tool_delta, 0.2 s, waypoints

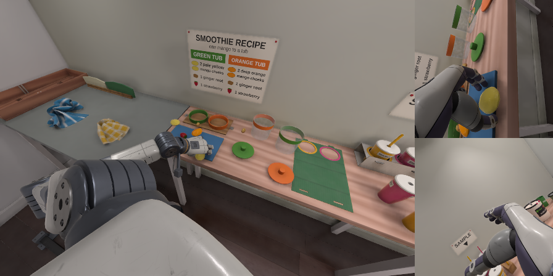R 564 243 -97, 6 2 100, 93 -36 -5, 96, tips 15 -12 123, 21 106 124, 4 106 125, -13 107 122, -28 104 102. L -33 575 473, 1 88 48, -98 11 -18, 57, tips 15 -11 124, 24 -83 125, 6 -83 125, -10 -40 66, -21 -39 60. Base. Head 48 45. Camera 598, 0 71 71, 100 0 0

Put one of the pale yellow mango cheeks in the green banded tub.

R500500500 L499501501500500501494t500495500i500505500m501505500r500500500l500500500 B500500500
